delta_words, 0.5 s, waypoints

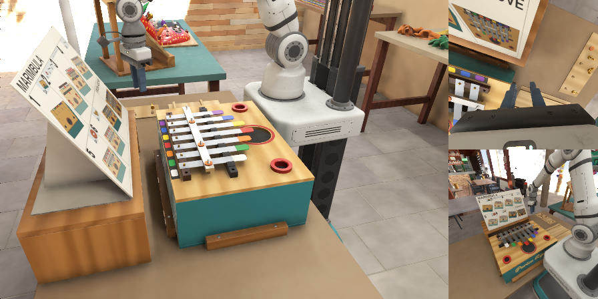R -254 384 969, 0 100 0, -64 1 77, 28. Base. Camera 609, 1 53 85, 100 -1 0

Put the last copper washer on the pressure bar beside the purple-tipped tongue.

R left 144 down 67 away 121 cw 6 B500500500
